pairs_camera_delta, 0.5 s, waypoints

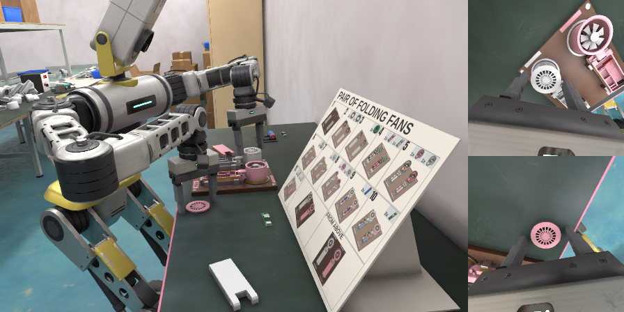R -88 113 867, 5 94 33, -83 22 -51, 76. L 50 -25 1071, 13 96 24, -79 24 -56, 68. Base. Camera 1155, -5 -94 -33

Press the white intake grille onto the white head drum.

L: position x=+0 y=-9 z=-4 rotation rx=+5.4 ry=-1.7 rz=+4.0 | base forward=+0 left=+0 turn_left=+0.0
